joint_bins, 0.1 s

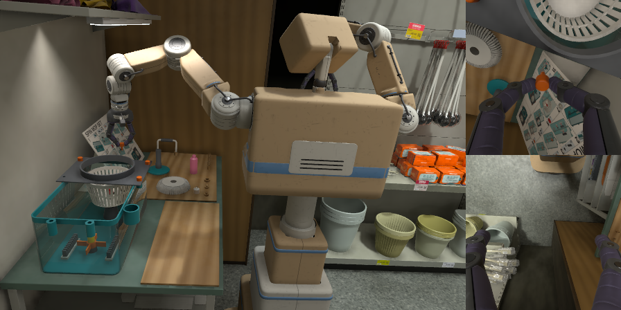R joints 155 -11 -143 65 -69 82 59, 390 -119 473, 0 0 -100, 0 100 0, 126, tips 0 -74 146, 0 74 147. L joints 129 29 93 92 69 21 77, 236 665 254, 18 5 -98, -38 92 -2, 11, tips 0 13 146, 0 -15 146. Torso joints 524. Base. Camera -992 333 711, 93 -8 -37, -5 -100 7

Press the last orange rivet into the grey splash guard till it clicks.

128 128 128 128 128 128 128 255 128 128 128 128 128 128 136 135 120 121 126 132 136 0 128 128 128 128 128 128 128 128 128 128
